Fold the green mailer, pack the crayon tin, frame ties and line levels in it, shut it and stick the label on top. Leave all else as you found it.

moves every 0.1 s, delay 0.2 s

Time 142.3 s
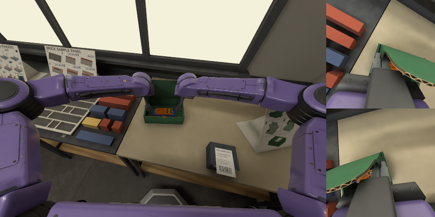C551 R529618368507580560598505482006e594554293 L477619371498580561600496509006e408553298 E502550

R499516485522500499500 L500516486522501499500
R499517487522499499500 L500517487522501500500
R499517488522498498500 L499518488522502500500e497523505
R499518489522497497500 L499519489522503501500
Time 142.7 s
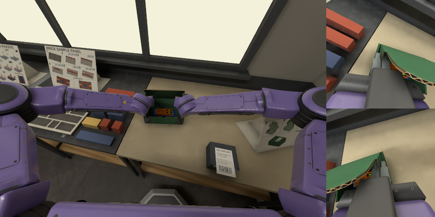C551 R528623363508563577598508483006e596556292 L477623366499562578600493507006e405555297 E502550

R499518490522497497500 L499519490522503502500
R499519492522497496500 L499520492522503503500
R499518493521497496522 L499519493521503502522
R499513495515497497500 L500515495516502502500
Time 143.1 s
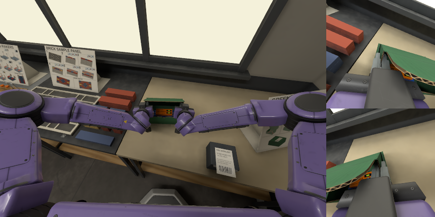C551 R528629360508542590599508488006e595562294 L476629363501541591600493503006e405562298 E502550

R499508496509498498500
hold
hold
hold
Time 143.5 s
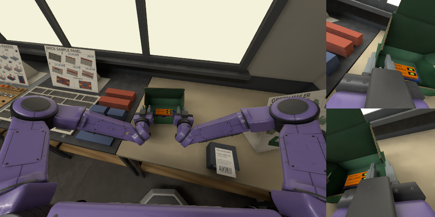C551 R528633358506527596599506492028e593569296 L476633362502526597600495499028e407570300 E502550

hold
R500497489 L499496488499501500500
R499493478499500500500 L498493477498501500500
R499487474494498495500 L496492476494502504500
R499481477489497490500e511479492 L493493483489503509500
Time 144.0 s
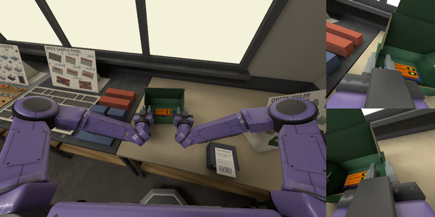C551 R528633358506526596599506492028e593570296 L476633361502526597600495499028e407571300 E502550

R499478482485495485500 L491496492485505513500
R500478485483493483500 L489497497482506514500
R499476487483492482500 L489498498481508515500
R498474488483491482503 L489497498481509515500
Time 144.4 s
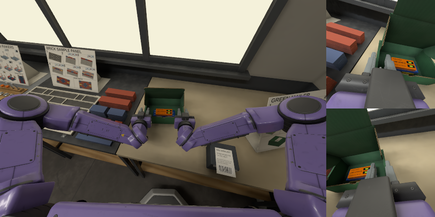C551 R528628351506534594600498494028e596565295 L474631355503534594600502496028e403566298 E502550

R498473490483490482500 L489497498482510514500
R497472492483489483507 L489497498482511514495
R497472494484488483500 L488498499482512513500
R496471495485487483503 L488497501483513513496
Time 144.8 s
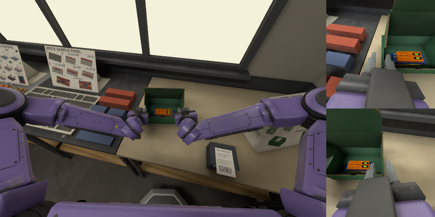C551 R528620347506549587598479506031e598553290 L471630355504553585598516486028e400556294 E502550

R496470496485486483500e504478485 L489497503483514512500
R495469497485485483504e503482487 L489498505484515512496
R495469499486484484500 L490498508484516511500e498487491
R493468500487484484504 L492499510485518510496
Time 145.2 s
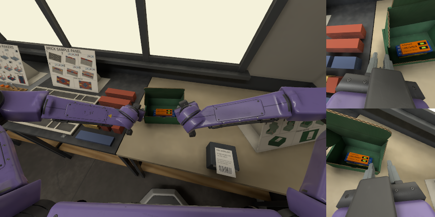C551 R527612345505562578590464523038e599544285 L467630355506568573591526469020e397548289 E502550

R492468501488483484500 L494499512486519509500
R490469501488482484503 L495500513487520508497
R487470502489481485500 L496500514488521507500
R485471503490481485500e488493503 L497500514488522506500
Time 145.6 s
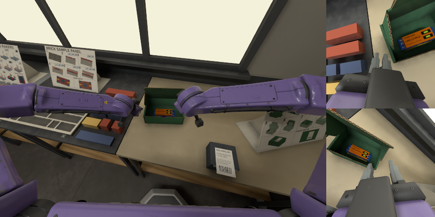C551 R525602345504573569577454544046e599540282 L464630357509580559581529449012e397545286 E502550

R482473505491480485500 L499501515489523505500
R479475507491480485500 L500501515491523503491
R475478509492479486500 L501502515492524502500
R472481510493479486503 L501502515494525501500
